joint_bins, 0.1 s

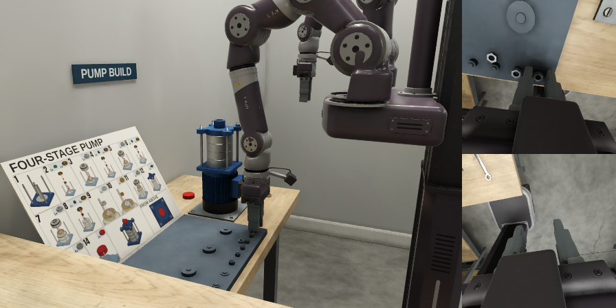R joints 25 4 16 134 1 26 -29, 287 -294 1043, 1 0 -100, 6 -100 0, 44. L joints -4 43 58 92 0 -12 7, 288 173 756, -1 0 -100, 5 -100 0, 21. Torso joints 774. Base. Camera -24 996 1180, 41 -88 -26, -91 -42 0

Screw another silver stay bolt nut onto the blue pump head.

128 128 128 128 128 128 128 120 128 128 128 128 130 127 126 56 128 128 128 128
